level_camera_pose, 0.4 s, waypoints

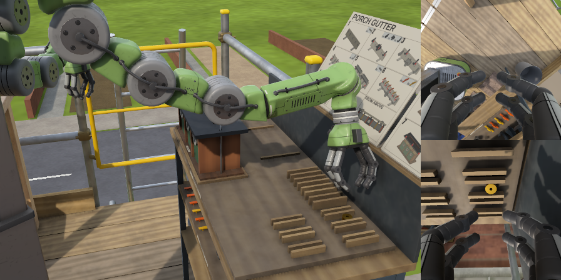R 338 552 897, 10 91 -40, 97 0 24, 34, tips 19 -25 147, 18 25 146, -18 25 146, -18 -25 146. L -512 534 1562, 0 100 0, 57 0 82, 15, tips 18 15 146, 18 -16 146, -18 -16 146, -18 15 147. Base. Camera 685, -1 43 90, 100 2 0
R584638474510591460597500524034t500500500i500500500m500500500r500500500 L372634640500600500557500582015t500500500i500500500m500500500r500500500 B500500500

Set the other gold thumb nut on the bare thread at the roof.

R584655474 L372649641500600500557500582015
